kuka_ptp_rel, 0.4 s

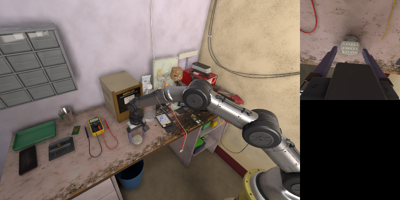R joints -28 52 14 60 0 54 25, 510 273 33, 0 0 -100, 6 -100 0, 72. Camera 74 455 660, 68 -41 -61, -52 -86 0

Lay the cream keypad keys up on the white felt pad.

PTP_REL {A1 0.00, A2 -2.79, A3 -1.49, A4 0.28, A5 -0.01, A6 4.00, A7 0.01}
GRIP(80.0)
